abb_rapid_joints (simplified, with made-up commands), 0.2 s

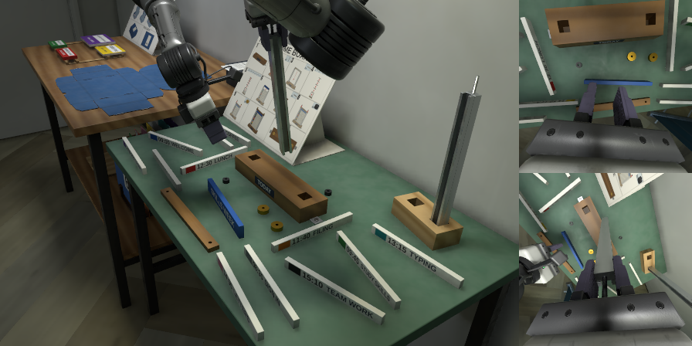R joints 52 19 -70 110 45 -96 4, 455 1 1100, 23 12 -96, 94 -29 19, 26. L joints 52 23 -114 111 16 -74 96, 324 35 902, 39 -11 -92, -27 -96 0, 30. Torso joints 551. Camera -94 -813 1337, 46 73 -50, 85 -53 1
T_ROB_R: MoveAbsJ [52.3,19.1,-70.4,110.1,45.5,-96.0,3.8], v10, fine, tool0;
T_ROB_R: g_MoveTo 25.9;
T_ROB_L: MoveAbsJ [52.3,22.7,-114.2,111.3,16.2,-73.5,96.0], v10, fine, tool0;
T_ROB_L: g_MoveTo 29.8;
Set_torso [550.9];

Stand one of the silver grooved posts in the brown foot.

T_ROB_R: MoveAbsJ [51.8,16.1,-74.0,111.7,44.2,-92.9,-1.9], v300, fine, tool0;
T_ROB_R: g_MoveTo 0.0;
